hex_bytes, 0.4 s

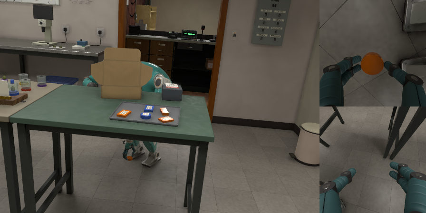R -485 803 2115, 13 76 -63, -98 1 -19, 78, tips 0 -48 145, 12 47 147, -12 47 147. L -180 1222 2211, 1 100 0, 69 -1 72, 52, tips 0 35 146, 12 -34 147, -12 -34 147. Base. Camera 1334, 2 32 95, 100 -7 0

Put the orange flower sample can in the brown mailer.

800800800800800800616800800800800800800800800800800800800800800800BED8007C27E98008177F580081E7F6800800800
